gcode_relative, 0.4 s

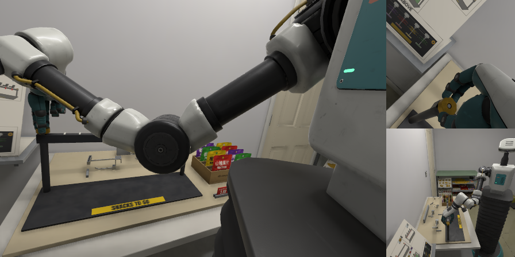R 610 -292 1062, 0 0 -100, 68 -74 0, 20, tips 16 31 124, 24 64 125, 7 66 125, -10 43 56, -22 42 51. Base. Camera 205 145 1230, 2 -97 -24, -99 -5 14

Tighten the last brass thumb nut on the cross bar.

G91 G1 X0.5 Y0.1 Z0.0 A0.1 B0.0 C-5.9 S4.6
